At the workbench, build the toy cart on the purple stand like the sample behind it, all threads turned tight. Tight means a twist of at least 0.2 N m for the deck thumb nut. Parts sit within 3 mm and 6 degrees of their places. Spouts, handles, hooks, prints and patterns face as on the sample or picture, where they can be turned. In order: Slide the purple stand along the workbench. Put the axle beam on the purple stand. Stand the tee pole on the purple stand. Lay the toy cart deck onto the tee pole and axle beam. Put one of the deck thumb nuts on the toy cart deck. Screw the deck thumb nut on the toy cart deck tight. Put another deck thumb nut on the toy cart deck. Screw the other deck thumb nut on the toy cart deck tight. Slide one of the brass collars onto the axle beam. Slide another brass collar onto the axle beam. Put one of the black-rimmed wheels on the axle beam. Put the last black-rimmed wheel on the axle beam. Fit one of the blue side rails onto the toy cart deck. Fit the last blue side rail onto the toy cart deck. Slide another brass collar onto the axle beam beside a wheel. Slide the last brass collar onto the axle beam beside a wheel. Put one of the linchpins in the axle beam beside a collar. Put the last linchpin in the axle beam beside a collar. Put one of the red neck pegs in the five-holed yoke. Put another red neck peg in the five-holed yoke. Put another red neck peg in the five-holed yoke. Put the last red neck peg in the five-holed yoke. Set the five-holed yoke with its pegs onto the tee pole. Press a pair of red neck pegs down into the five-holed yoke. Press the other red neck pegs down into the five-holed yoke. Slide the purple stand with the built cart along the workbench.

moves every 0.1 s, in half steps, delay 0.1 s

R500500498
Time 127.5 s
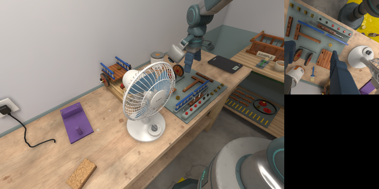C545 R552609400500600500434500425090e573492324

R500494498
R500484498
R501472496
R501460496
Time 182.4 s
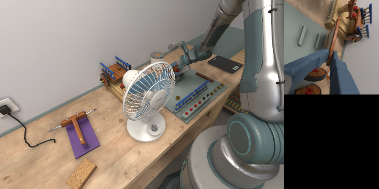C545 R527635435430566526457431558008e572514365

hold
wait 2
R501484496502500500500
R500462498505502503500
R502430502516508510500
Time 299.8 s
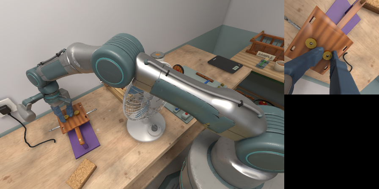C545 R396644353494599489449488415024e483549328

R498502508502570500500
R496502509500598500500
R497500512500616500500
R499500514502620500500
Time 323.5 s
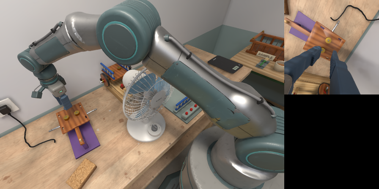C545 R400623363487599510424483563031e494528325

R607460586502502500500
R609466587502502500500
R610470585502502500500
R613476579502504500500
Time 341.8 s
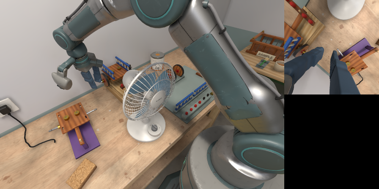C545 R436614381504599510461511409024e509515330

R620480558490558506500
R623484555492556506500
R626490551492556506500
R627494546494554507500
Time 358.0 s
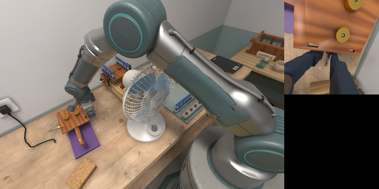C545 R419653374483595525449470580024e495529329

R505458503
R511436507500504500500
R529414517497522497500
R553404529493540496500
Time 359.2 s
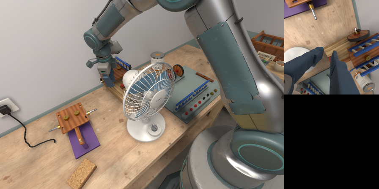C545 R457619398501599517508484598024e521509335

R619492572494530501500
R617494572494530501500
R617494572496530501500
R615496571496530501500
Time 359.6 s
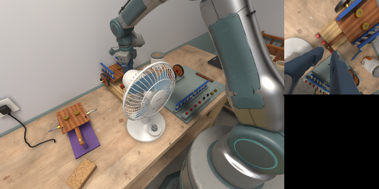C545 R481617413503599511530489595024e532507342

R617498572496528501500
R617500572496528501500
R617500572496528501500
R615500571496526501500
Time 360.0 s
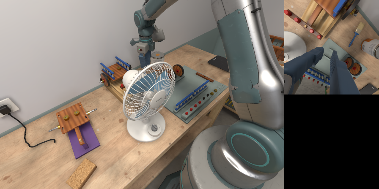C545 R504616428503600506549493587024e542508350

R615502571496526501500
R615504570498526502500
R615508570498526502500
R615512570498524502500
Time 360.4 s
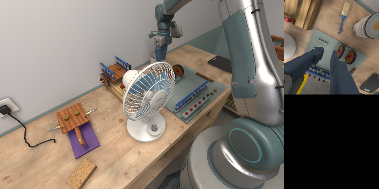C545 R525616442502600502563497578024e552512360

R613526569498520502500
R607540563500516502500
R587556551500510500500
R564566535
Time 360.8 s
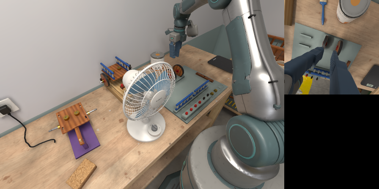C545 R551621458500600500575500566024e562521371

R533566516502502498500
R512556503
R501540496502500500500
R498530498
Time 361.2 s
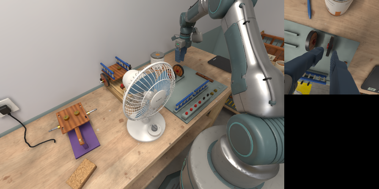C545 R560634463500600500577500564024e566529378

hold
R498504498
hold
hold
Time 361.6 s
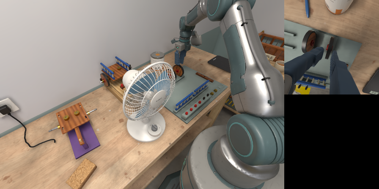C545 R560637464500600500577500564024e566531379

hold
hold
R499500496
hold
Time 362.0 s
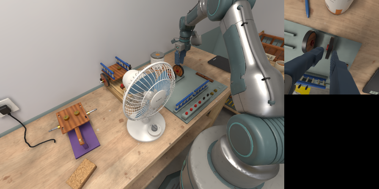C545 R560637464500600500577500564024e566531379

R499500496
hold
hold
hold
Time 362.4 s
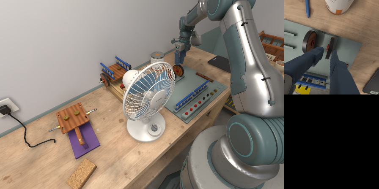C545 R559637463500600500577500564024e566531379

hold
hold
hold
R499512496500500500497
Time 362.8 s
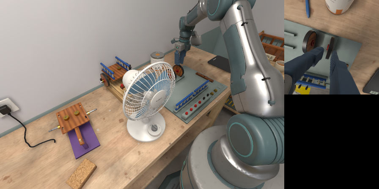C545 R559637463500600500577500564024e566531379

R497524495
R497532495
R498530498
R500528498
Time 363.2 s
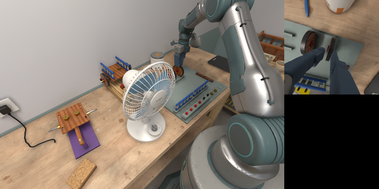C545 R559640463500600500577500564021e565532380

R500522498
R501514496
hold
hold
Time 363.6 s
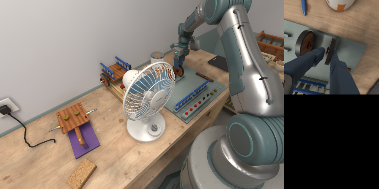C545 R559646463500600500577500564021e565534381

hold
R500500498500500500486
hold
hold
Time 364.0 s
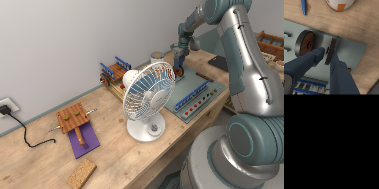C545 R559646463500600500577500564021e565534381

hold
hold
hold
hold
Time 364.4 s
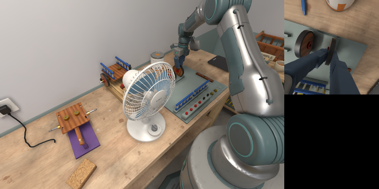C545 R559646463500600500577500564011e565535381

hold
hold
hold
hold
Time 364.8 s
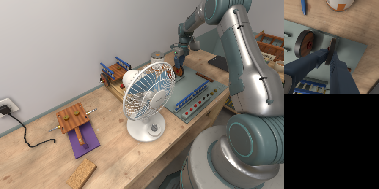C545 R559646463500600500577500564011e565535381

hold
R498484498
R498466498
R500442498
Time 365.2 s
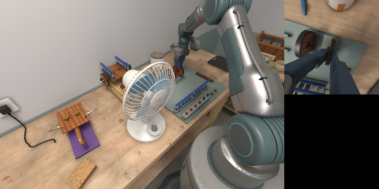C545 R559645463500600500577500564011e565534381

R497424493500498500500
R481404483500490498500
R460398468498478498500
R434406450495464495500
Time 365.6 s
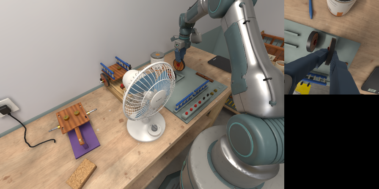C545 R558630462500600500575500566011e565527376

R414422435493452494500
R402438426495444495500
R400446424495442495500
R399452423495444493500
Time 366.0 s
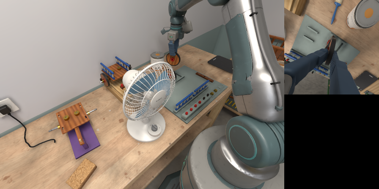C545 R542614450504600498551499586011e557515365

R397458423495444493500
R392464424497444493500
R392470424497444493500
R390476424499446494500
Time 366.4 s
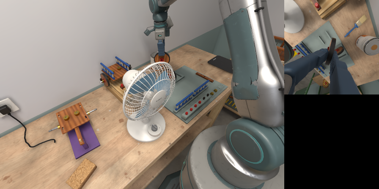C545 R520605435511599499512499599011e547508353

R388480425499448494500
R387484427499448494500
R385488429501448494500
R387494429501450496500
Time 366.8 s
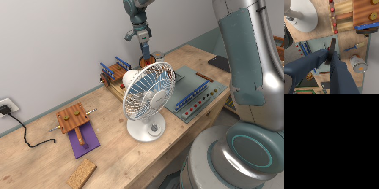C545 R497600420516599504474500597011e537505344

R385498427501452496500
R385502429503452497500
R385504429503452495500
R387508429503452497500
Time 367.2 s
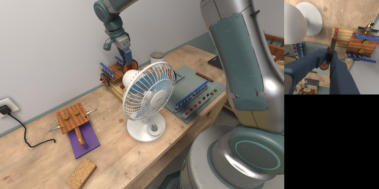C545 R473599405517598512442500581011e527505336

R385512429505452497500
R387514429505452497500
R387516427505452497500
R387520427504452499500
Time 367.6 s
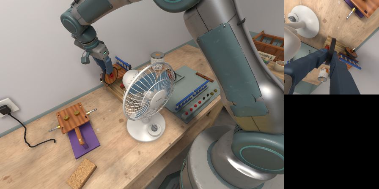C545 R450601391515597521418501557011e516509329

R388522425506450499500
R390524426506450499500
R390528426506452501500
R390530426506452501500
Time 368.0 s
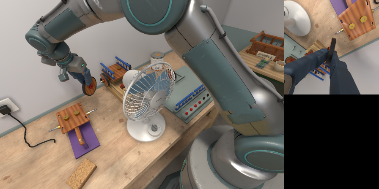C545 R426605375509595529403501525011e504516322

R390532424506452501500
R392536424506452501500
R394538424505452503500
R394542424505452503500
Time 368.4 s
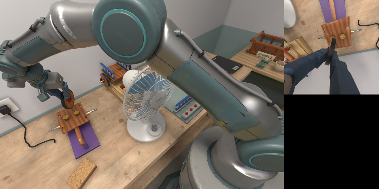C545 R403612359498594535400501491011e493525314

R396546425505454503500
R397558429505456505500
R408568436505458505500
R435584454503470505500
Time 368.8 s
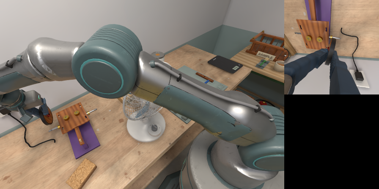C545 R382621344485592536409501459011e482539307

R465596475501482504500
R487588495
R500568502500498502500
R503546503
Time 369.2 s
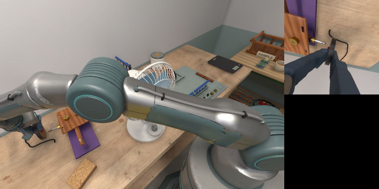C545 R372637337479591534416501446011e476553305

R506532501
R506516501
R504504501
hold
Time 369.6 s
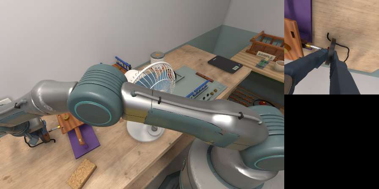C545 R372646337478591534416500446011e475556305

hold
hold
R504500501
hold
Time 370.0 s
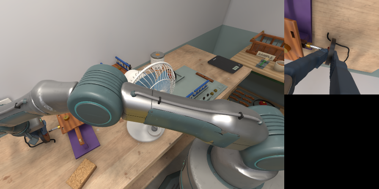C545 R372646337478591534416500446011e475556305

hold
hold
hold
hold
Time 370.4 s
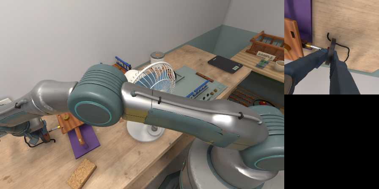C545 R372646337478591534416500446011e475556305

hold
R505500503
hold
hold
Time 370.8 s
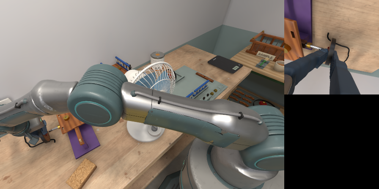C545 R372646337478591534416500446011e475556305

hold
hold
hold
hold
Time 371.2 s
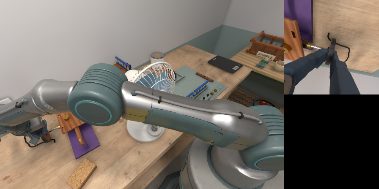C545 R372646337478591534416500446011e475556305

hold
hold
hold
hold
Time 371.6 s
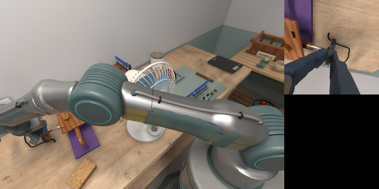C545 R372646337478591534416500446011e475556305

hold
hold
hold
hold
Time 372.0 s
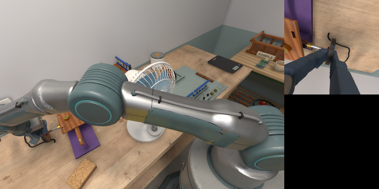C545 R372646337478591534416500446011e475556305

hold
hold
hold
hold
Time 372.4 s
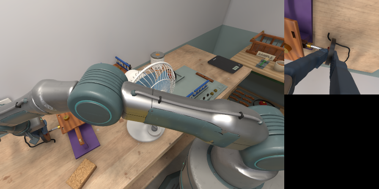C545 R372646337478591534416500446011e475556305

R510496502
R515496506
R515496506500500502500
hold
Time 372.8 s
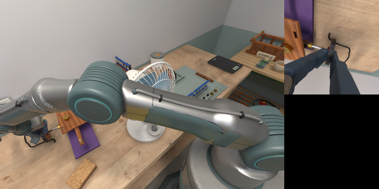C545 R373646338478591534416500446011e476554305

hold
hold
hold
hold
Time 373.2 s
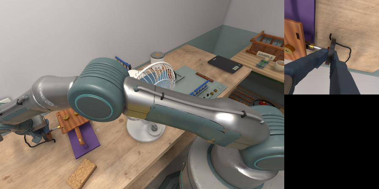C545 R374646338478591534416500446011e476552306

hold
hold
hold
hold
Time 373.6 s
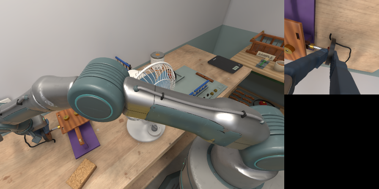C545 R374646338478591534416500446011e476552306

hold
R505500503
R509500504
R515498507
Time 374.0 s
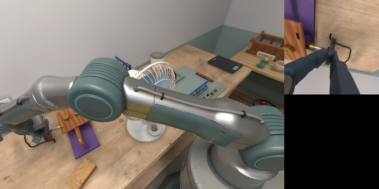C545 R374646338477591534416500446011e476552306

R519498508
R522498513
R526500514
R527500514
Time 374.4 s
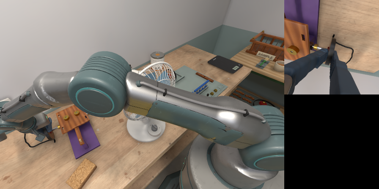C545 R377646340477591534416500446011e478549307

R529500515
R526500514
R524502514
R516500510
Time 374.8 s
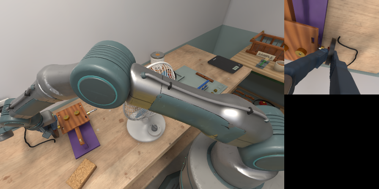C545 R382646343477591534416499446011e480544308

hold
hold
hold
R502500498
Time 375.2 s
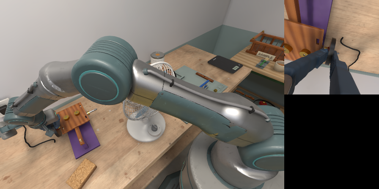C545 R383646344478591534416500446011e481543309

hold
hold
hold
hold
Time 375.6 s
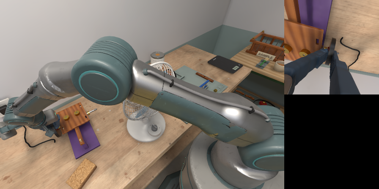C545 R383646344477591534416500446011e481543309

R502500500500500500510
hold
hold
hold
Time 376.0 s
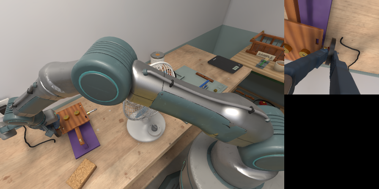C545 R383646344478591534416500446011e481543309

hold
R507494504
R508486502
R505462503
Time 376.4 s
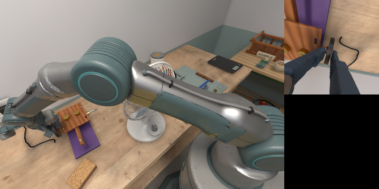C545 R382646344477591534416499446020e481543309

R509440504
R522418513491496494500
R549410528481494485500
R573410548471490481500
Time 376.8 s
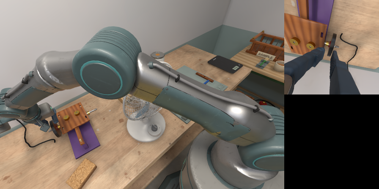C545 R384635345479592532416500445021e484537309

R590420554466488478500
R603438562470490479500
R611454569477492482500
R617468572485496486500
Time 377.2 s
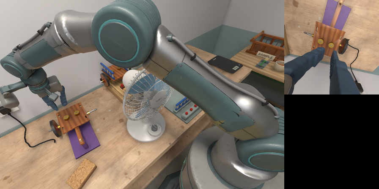C545 R401618355490599512421499439021e493527320

R618474574490498491500
R618480576494498492500
R618484576495498495500
R618488576
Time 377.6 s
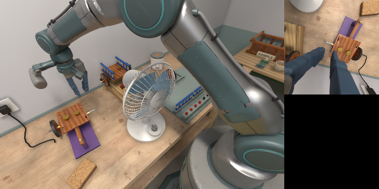C545 R424613371496600504422499437021e506516328

R618490576497500497500
R618492574
R616494576
R616494574
